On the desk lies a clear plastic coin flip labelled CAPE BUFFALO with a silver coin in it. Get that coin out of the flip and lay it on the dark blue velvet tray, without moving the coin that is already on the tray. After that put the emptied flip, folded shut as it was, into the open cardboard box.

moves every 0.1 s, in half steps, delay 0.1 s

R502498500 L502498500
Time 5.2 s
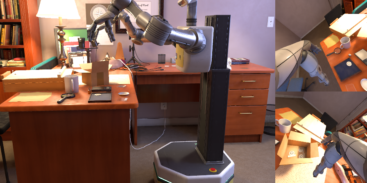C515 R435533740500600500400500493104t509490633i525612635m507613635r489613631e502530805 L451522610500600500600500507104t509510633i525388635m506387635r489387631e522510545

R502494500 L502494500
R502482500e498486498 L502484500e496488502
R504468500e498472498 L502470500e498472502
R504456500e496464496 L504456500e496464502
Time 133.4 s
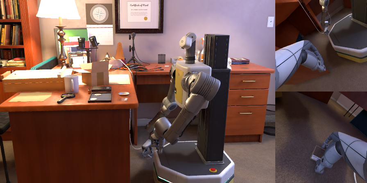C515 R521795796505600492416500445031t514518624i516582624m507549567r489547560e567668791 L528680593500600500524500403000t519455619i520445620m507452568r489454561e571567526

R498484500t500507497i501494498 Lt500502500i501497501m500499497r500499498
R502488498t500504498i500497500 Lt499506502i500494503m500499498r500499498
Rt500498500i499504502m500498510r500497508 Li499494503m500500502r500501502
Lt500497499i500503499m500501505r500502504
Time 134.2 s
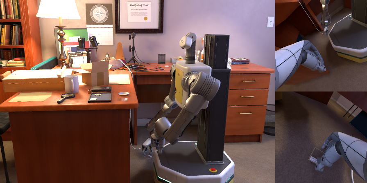C515 R521792796505600492416500445022t515524622i517578624m507547579r489543570e572666795 L528680593500600500524500403000t519455619i520445620m507452570r489455563e571567526

Rm500500501 Lt502491496i503508495m500500497
R500494500504500502500 Lt501497498i502503498m500499497r500499497
R502486498508500504500 Lt499503501i499497501m500499497
R504480494510500506500 Lt499506502i495493503m500499498r500499499
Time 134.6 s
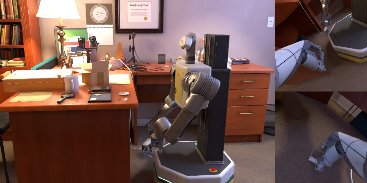C515 R521791796504600495416500445022t515523622i517578623m506547580r489543571e573665796 L528680594500600500524500403000t519455619i525445620m507451567r489453559e571567526

R502478494510500506500 Lm500500502r500501502
R502484494506500504500 Lt501496499i500504499m500501505r500502505
Lt504483493i503517491m500501506
Lt506474486i505524483m500501502r500500502
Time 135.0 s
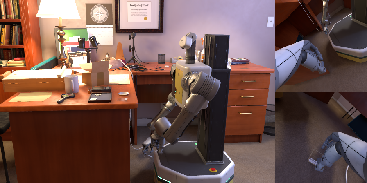C515 R521788795501600500416501445022t515523622i517578623m506547580r489543571e579660802 L528680593500600500524500403000t518459621i521440622m507451568r489454561e571567526

R500500500500500502500 Lt505478489i505520486m500500499r500499499
Lt503484492i504513491m500500497r500499497
Lt502490496i503508495m500500497
R500498500 Lt501496499i502503499m500499497r500499497
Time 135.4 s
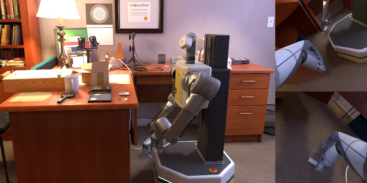C515 R521788795500600500416500445022t515523622i517578623m506547580r489543571e580661801 L528680593500600500524500403000t519455619i520445620m507452568r489454561e571567526

Rt500499502i500502503m500500502 Lt499503501i499497502m500499497
Rt498492507i501512509m499502516r500499508 Lt499506502i494492504r500499498
Rt496480512i502524512m499521542r499502530 Li497494502m500500502r500501502
Rt495473509i506525508m499545550r498532555 Lt500502501i499498501m500501505r500502504
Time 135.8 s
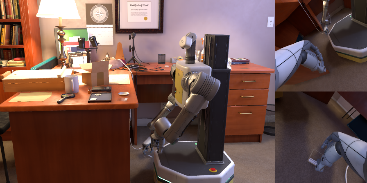C515 R521788795500600500416500445031t514519627i517586630m506547591r489542576e580661801 L528680594500600500524500403000t518459621i521440622m507451565r489453558e571567526

Rt496477503i504520502m501554536r497560550 Lt500499500i500502500m500501506r500502505
Ri505510499m501540513r500561528 Lt500498500m500501505r500501504
Lt500498500i499503500
Rt500498500i503501500m500513500r502515498 Lt500498500
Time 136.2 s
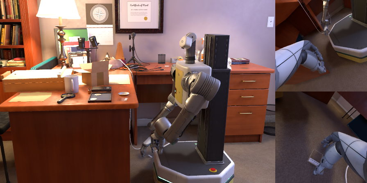C515 R521788795500600500416500445097t509493633i523610635m506602635r487601633e580661801 L528680593500600500524500403000t518459621i521441623m507453572r489455564e571567526

Rt500498500m500509500r501509498 Lt500498500m500500501
Rt500498500 Lt502491497i502508495r500500501
Rt500502501m500500499r500499500 Lt504481491i504518488
R500500500t501506500i500497500m500495500r500493500 Lt505475487i505523483m500499498r500500498
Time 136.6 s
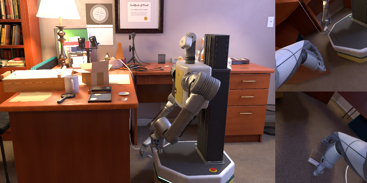C515 R521788795500600500416500445104t509490633i525612635m506612635r489612631e580661801 L528680593500600500524500403000t519456621i520443622m507453573r489455565e571567526

R500502500t501509500i500493500m500492500r500490500 Lt504482491i503517488m500500497r500499497
R500504500t502510500i500491500m500490500r500490500 Lt502488495i502511493m500500497
R500504500t502510500i500493499m500489500r500489500 Lt501495498i501505497m500500497r500499497
R500504500t502510500i500493499m500489500r500489500 Lt500501500i500499500m500500497
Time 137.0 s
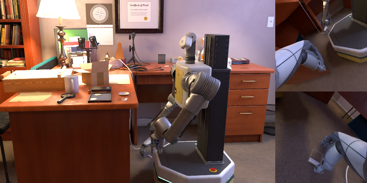C515 R521788795500600500416500445085t511501634i525602636m506602635r489601631e580661801 L528680593500600500524500403000t519454620i521444621m507452570r489454562e571567526

Rt502511500i500492500m500489500r500489500 Lt499504501i499496501m500500497r500499497
R500502498t501505500i500490500m500495500r500495500 Lt499504501m500499500r501500500
R500504498t501504500i500495500m500495500r500497500 Lt500501500i500499500m500500503r500501503
R500504500t500502500i500495500m500497500r500499500 Lt502489495i502512493m500500505r500502504
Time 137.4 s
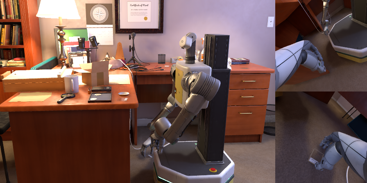C515 R521789795500600500416500445064t512512634i525594636m506591635r489589631e580662800 L528680593500600500524500403000t518458621i520441622m507452567r489453560e571567526

R500502502t500502500i500499500m500499500 Lt505478489i505521486m500501503
R500502502t501512500i499493500m500497500 Lt505477488i504522485m500500499r500499499
R500504500t500501500i500498500m500499500 Lt503484492i503515490m500500497r500499497
R500504500 Lt502490496i502509494m500500497
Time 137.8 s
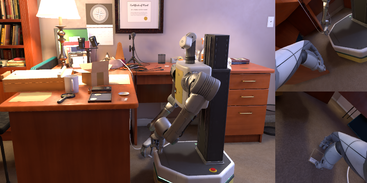C515 R521790795500600500416500445053t513518634i524587635m506588635r489589631e579663799 L528680593500600500524500403000t519455619i520445620m507452571r489454562e571567526

R500504500 Lt501496499i502504498m500500497r500499497
Lt500502501i501498501m500499497
R502502500 Lt499506502i500495502
R502502500 Lm500500501r500500502
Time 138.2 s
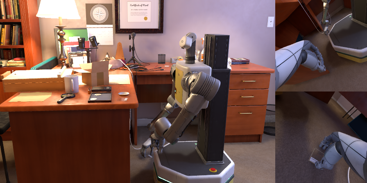C515 R521791795500600500416500445057t513515634i525588635m506588635r489589631e579664798 L528680593500600500524500403000t519456620i521443621m507452567r489453559e571567526

Lt500501501i499499501m500501504r500501504
Lt503487495i502512494m500501505r500502505
Lt505476489i504522486r500501502
Lt505476487i503522484m500499500r500500499
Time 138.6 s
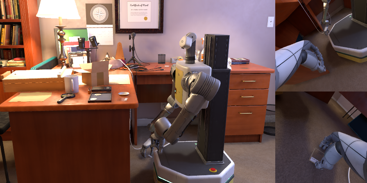C515 R521791795500600500416500445057t513515634i525588635m506588635r489589631e579664797 L528680593500600500524500403000t519455620i523444621m507453571r489455563e571567526

R498502500 Lt503484492i501515490m500500497r500499497
R498506500498500502500 Lt502490496i502510494m500500497
R500508500 Lt501496499i502504498m500500497r500499497
R502508500 Lt500502501i501498501m500499497
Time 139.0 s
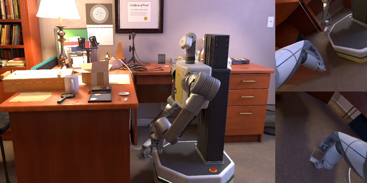C515 R521792795499600500416499445057t513514634i525588635m506588635r489589631e578665796 L528680593500600500524500403000t519455619i520444620m507452568r489454561e571567526

Lt499506502i500495502r500499498
R500502500 Lm500500502r500500502
R500504502 Lt500501501i500499501m500501505r500501504
Lt502488495i502512493m499501506r500502505
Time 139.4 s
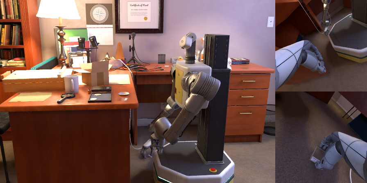C515 R521793795499600500416499445057t513514634i525588635m506588635r489589631e577666794 L528680593500600500524500403000t518460621i520440622m507452567r489453560e571567526

R502502500 Lt505477489i505522486m500500503r500501502
R502502500 Lt505476487i504522484m500499499r500500499
R502502500 Lt503484492i502515490m500500497r500499497
Rt500501501 Lt502490496i502509495m500500497
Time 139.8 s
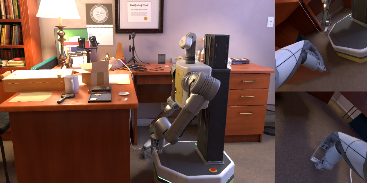C515 R522794795499600500416499445058t512513634i525588635m506588635r489589631e577667794 L528680593500600500524500403000t519455619i520445620m507452570r489454562e571567526

Lt501496498i502503498m500500497r500499497
Lt500502501i501497502m500499497
Lt499505502i500494503r500499498
Rt500503500 Lm500500501r500500502
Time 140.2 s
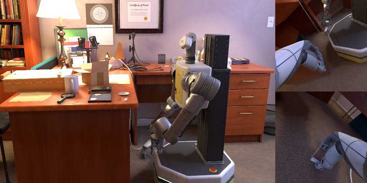C515 R522794795499600500416499445059t512512635i525588635m506588635r489589631e577667793 L528680593500600500524500403000t519457620i522443621m507451567r489453559e571567526

Lt500499500i499500500m500501504r500501504
Rt501504500 Lt503487494i502513492m500501505r500502505
Lt505476488i504523485r500501502
Rt501504499 Lt505478488i503521485m500500499r500500499
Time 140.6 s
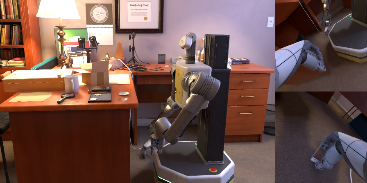C515 R522794795499600500416499445059t512513634i525588635m506588635r489589631e577667793 L528680593500600500524500403000t519455619i525445620m507452571r489455563e571567526

Lt503484493i499514492m500500497r500499497
Lt502491496i502509495
Lt501497499i502503498m500499497r500499497
Lt499503501i498497501m500499497
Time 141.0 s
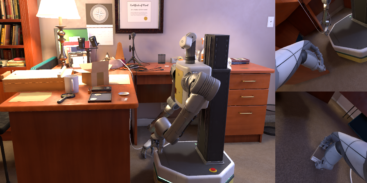C515 R522794795499600500416499445057t513514634i525588635m506588635r489589631e577667793 L528680593500600500524500403000t519454619i525445620m507452568r489454560e571567526

Lt499506502i494493503m500499498r500499499
Rt500501500i500498500m500498500r500498500 Lm500500502r500501502
Ri500495500m500495500r500494500 Lt501497499i500504498m500501505r500502504
R502500500t500500501r500491500 Lt503484493i503517490m500501505r500502504
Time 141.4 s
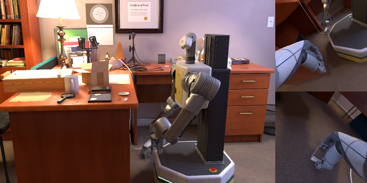C515 R522794795499600500416499445056t513514633i525587635m506587635r489588631e577667793 L528680593500600500524500403000t518460621i521440623m507451567r489454560e571567526

Ri500495500m500495500r500495500 Lt506474487i505525482m500500502r500500502
R504500502i500495500m500495500r500495500 Lt504479490i505518488m500499498r500499498
R504500502i500495500m500495500 Lt503486494i504512493m500500497
R504500502t500505500i500498500m501500500 Lt501492497i502506496m500500497r500499497
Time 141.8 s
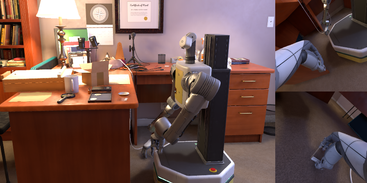C515 R522794796499600500416499445051t512513634i525581635m506581635r489581631e577667793 L528680593500600500524500403000t519455619i520445620m507452570r489454562e571567526

R504500502t501511499i500496500m500499500 Lt500498499i501501499m500499497r500499497
Rt501513498i500495499m500498499 Lt499504501i500495502m500499497
R502500500t501513498i499494499m500496499 Lt499505502i499494503m500499500r500499500
Rt500510499i499495499m500496500 Lm500501504r500501503
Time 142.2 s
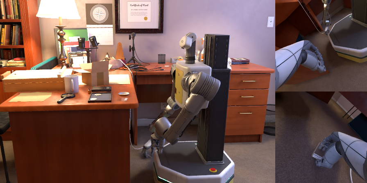C515 R523794796499600500416499445036t514524633i525575635m506578635r489578631e577667793 L528680593500600500524500403000t519457620i521442621m507451565r489453558e571567526

Rt500508499i500496499m500497500 Lt501496499i501505498m500502506r500502505
Rt500505499i500499500 Lt503483493i503517490
Rt499500500i500502500m500501500 Lt506474486i505525482m500500501
Rt499497501i500504501 Lt505478488i505520486m500499498r500499499
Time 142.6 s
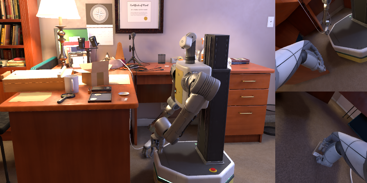C515 R523794796499600500416499445024t516532632i524571634m506574635r489578631e577667793 L528680593500600500524500403000t519456620i520444620m507453571r489455563e571567526

Rt499498501i500497500m500496500r500489500 Lt503485492i504514491m500500497r500499497
Rt499504499i500493499m500494499 Lt502490496i503508495m500500497
R502498502t500499501i501500501m500498501r500499500 Lt501496498i502503498m500499497r500499497
R504498502t500501501i501500501m500498501r500501500 Lt499503501i499497502m500499497
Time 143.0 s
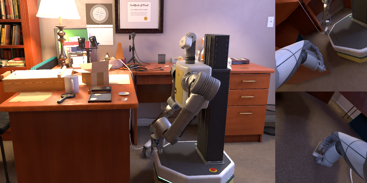C515 R523794796499600500416499445021t516532633i524568634m506571634r489569631e577667793 L528680593500600500524500403000t519455619i525445620m507452568r489454560e571567526

R504498502i500499501m500497501r500499500 Lt499506502i495493504m500499498r500499498
R504500502t500503501i500495500m500495500r500495500 Lm500500502r500501502
R504500504t501504500i500495500m500495500r500495500 Lt501497499i500503498m500501505r500502504
R504498502t501504500i500495500m500495500r500495500 Lt503483493i502516490m500501506r500502505
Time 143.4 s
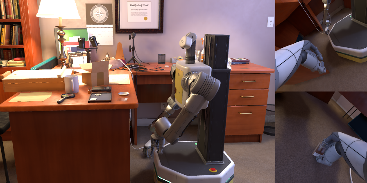C515 R524794797499600500416499445018t516533634i525567635m506568635r489568631e578667793 L528680593500600500524500403000t518460621i521440623m507451567r489454560e571567526

Rt501505500i500495500m500495500r500495500 Lt506474486i505525482m500501502r500500502
R502500502i500495500m500495500r500495500 Lt505478488i505520486m500500499r500499499
Rt501504500i500495500m500495500r500495500 Lt503484492i504514491m500500497r500499497
Rt501504500i500495500m500495500r500495500 Lt502490496i502509495m500500497
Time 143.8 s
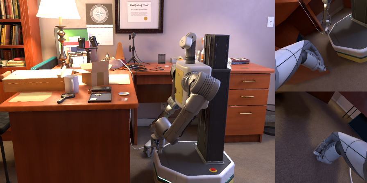C515 R525794797499600500416499445007t516538634i525561636m506561636r489562631e578667793 L528680593500600500524500403000t519455619i520445619m507452570r489454562e571567526

Rt500502500i500494500m500495500r500495500 Lt501496498i502503498m500499497r500499497
Rt500504499i499498499m500499499r500494500 Lt500502500i501497501m500499497
Rt501510497i499496498m500499499r500498499 Lt499506502i500494503r500499498
Rt502516495i498495497m500498498r500498499 Lm500500502r500500502
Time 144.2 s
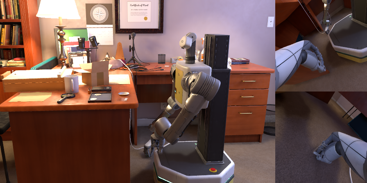C515 R525794797499600500416499445004t516538635i525557636m506558636r489558632e578667793 L528680593500600500524500403000t519456619i522444620m507451566r489453559e571567526

Rt501515495i499493497r500498499 Lt501496499i501504498m499501505r500502504
Rt501515495i498491497m500496498r500498499 Lt504482493i503517490m499501505r500502505
Rt501514495 Lt506473486i505524483m500500502r500501502
Rt501514495 Lt504479489i504519487m500499499r500499499
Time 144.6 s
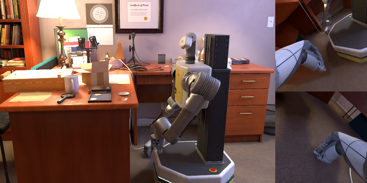C515 R525794797499600500416499445002t517540634i525558636m507558635r489557631e578667793 L528680593500600500524500403000t519455620i520445620m507452570r489455563e571567526

Rt501515495 Lt503485493i504513492m500500497r500499497
R500496500t501515495 Lt502492496i503508495m500499497
R500494500t501515495 Lt501497499i502502499m500499497r500499497
R500490500t501515495r500499500 Lt499504501i499496502m500499497
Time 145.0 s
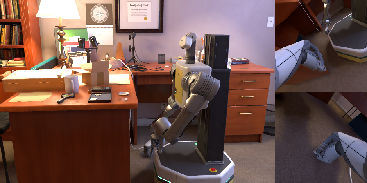C515 R525793797499600500416499445002t517540634i524558636m507558635r489557631e578667794 L528680593500600500524500403000t519455619i524445619m507451567r489454560e571567526

R500486500t501515495 Lt499506502i495493503m500500499r500499499
R500482498t501515495m500497499 Lm500501503r500501502
R500478496t501515495r500498499 Lt501496499i500505498m500501506r500502505
R500478492t501515495e516478526 Lt504482492i503517490m500501505
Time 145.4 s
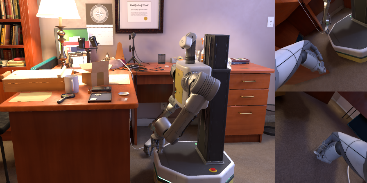C515 R524790797499600500416499445002t517540634i524558636m507558635r489557632e581664797 L528680593500600500524500403000t518460621i521439622m507451567r489454560e571567526

R502480490t501515495e512478524 Lt506474486i505525483m500500502r500500502
R502486492t501515495e508486516 Lt505478489i505519487m500500498r500499498
Rt500515495r500499500e504494506 Lt503485493i504513492m500500497
R500498500t500515495 Lt502491496i503508495m500500497r500499497
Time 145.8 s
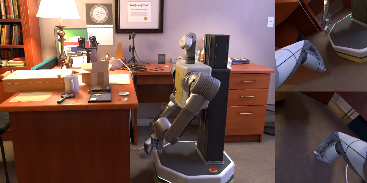C515 R525787795499600500416499445002t517540634i524558636m507558635r489557631e584660801 L528680593500600500524500403000t519455619i520445619m507452570r489454562e571567526

Rt500515495 Lt501497498i502503498m500499497r500499497
Rt500515495r500498499 Lt499503501i499497502m500499497
R500496500t500515495 L502496500t499506502i495492504r500499499
R500492500t500515495e500494498 L502492500i497494503m500500503r500501502e500492500
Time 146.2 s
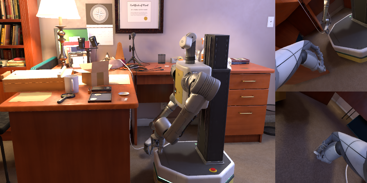C515 R525787795499600500416499445002t517540634i524558636m507558635r489557632e584660802 L528680593500600500524500403000t519457620i522443621m507451565r489453558e571567526

R500486500t500515495e500486496 L500484500t501496499i500504498m500501506r500502504e498486500
R500478498t500515495e500480496 L500478500t504482492i503517489r500502504e496480500
R500472500t500515495e500472498 L502472500t506474486i505525482m500501502e498474500
R500466500t500515495e500466500 L502466500t505478489i505519487m500500498r500499499e498466500
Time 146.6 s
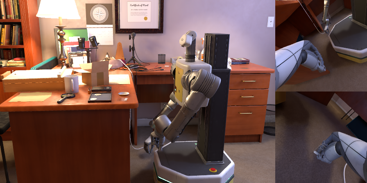C515 R525783795499600499416499445002t517540634i524558636m507558635r489557631e584657802 L528676593500600500524500403000t519455619i520445619m507452571r489455562e571564526

R500460500t500515495e500460502 L500460500t503485493i504513492m500500497r500499497e500462500
R502454500t500515495e502454506 L500454500t502491496i503508495m500500497e502458500
R500448500t500515495e504450510 L502450500t501497499i502503499m500499497r500499497e504454500
R500452500t500515495e502454506 L502452502t499503501i499497502m500499497e502456500
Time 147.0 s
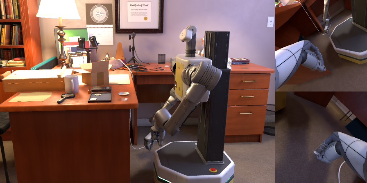C515 R525774795499600500416499445002t517540634i524558636m507558635r489557631e584648802 L528667593500600500524500403000t519455619i525445619m507452568r489454560e572556526

R500456500t500515495e500458502 L500456502t499506502i495492504r500499499e500458500
R500460500t500515495i499491496e500462498 L500460500m500500503r500501502e498460500
R500460500t500515495e498462498 L502460500t501496499i500504498m500501506r500502505e500460500
R500460500t500515495e498460498 L502458500t504483492i503518489e500460500
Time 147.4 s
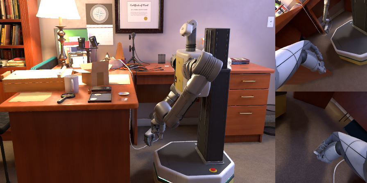C515 R525765795499600500416499445002t517540634i524558636m507558635r489557631e585639803 L528659594500600500524500403000t518460621i521439623m507451566r489453559e572547526

R500458500t500515495i499492497e500460500 L500458500t506474487i505525482m500500502r500500502e500458500
R500456500t499515495e500458502 L500456500t504480490i504518488m500499497r500499498e500458500
R500458500t499515495e498460498 L502458500t503486494i504512493m500500497e498460500
R500458500t499515495e498460498 L502458500t502492497i503507496m500500497r500499497e498458500
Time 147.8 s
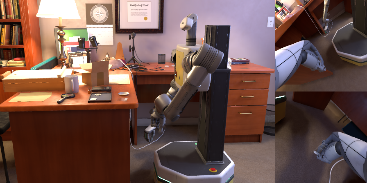C515 R525755795499600500416499445002t517540634i526558635m507558635r489557631e585629804 L528648594500600500524500403000t519455619i520445619m507451569r489454562e572537526

R500456500t499515495e500458502 L500456500t500498499i501501499m500499497r500499497e500458500
R500458500t499515495e500458502 L500458500t499504501i500495502m500499497e500460500
R500460500t499515495e500462500 L502460500t499506502i497493503m500499500r500499500e498460500
R500460500t499515495e500462498 L502460500m500501504r500501503e498460500
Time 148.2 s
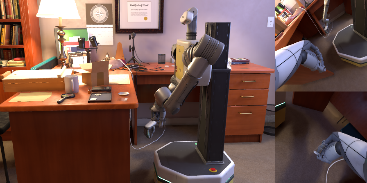C515 R525746795499600500416499445002t517540634i526558635m507558635r489557631e585620804 L528639593500600500524500403000t519457620i522442621m507451565r489453558e572528526

R502460500t499515495e500462498 L502460500t501494498i501506497m500502506r500502505e500462500
R502460500t499515495e498462498 L502460500t504481492i503519489e498462500
R500458500t499515495e498458500 L502458500t505473486i504525483m500500501r500500501e500458500
R498456500t499515495e498458500 L500456500t504478489i504519487m500499498r500499499e500458500
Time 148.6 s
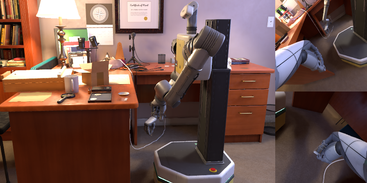C515 R525737795499600500416499445002t517540634i526558635m507558635r489557631e585612803 L528631593500600500524500403000t519455619i520445619m507453571r489455563e572520526

R500456500t499515495e500458502 L500456500t503483492i504515491m500500497r500499497e500458500
R502458500t499515495e500458502 L502456500t502489495i503510494m500500497e500458500
R502460500t499515495e500460500 L502458502t501495498i502504498m500499497r500499497e498460500
R500460500t499515495e500462498 L502462500t500501500i501498501m500499497e498462500
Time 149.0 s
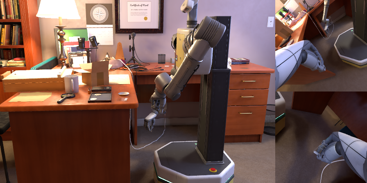C515 R525728795499600500416499445002t517540634i526558635m507558635r489557631e585602804 L528621593500600500524500403000t519455619i520445620m507452568r489454560e573510526

R500462500t499515495e500462496 L502462500t499506502i500493503r500499498e498462500
R500460500t499515495e500460500 L502458500t499506502m500500502r500500501e500460500
R500460500t499515495e500460500 L500458500t499503502i499497502m500501505r500502503e500462500
R502458500t499515495e500458502 L500460500t501494498i501507497m500501506r500502505e500462500
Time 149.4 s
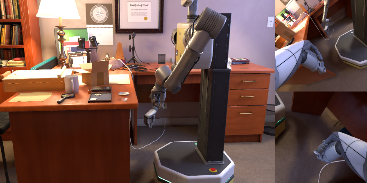C515 R525719795499600500416499445002t517540634i526558635m507558635r489557631e585594803 L528613593500600500524500403000t518460621i520438622m507451567r489453559e572502526

R502460500t499515495e498462498 L502462500t503482492i503518490e496462500
R500458502t499515495e500460498 L502458502t506473486i505525483m500500501r500500501e498458500
R500458500t499515495e500460500 L502458502t505477488i505520486m500500498r500499499e500458500
R500460500t499515495e498460500 L502460500t503483492i504515491m500500497r500499497e500462500
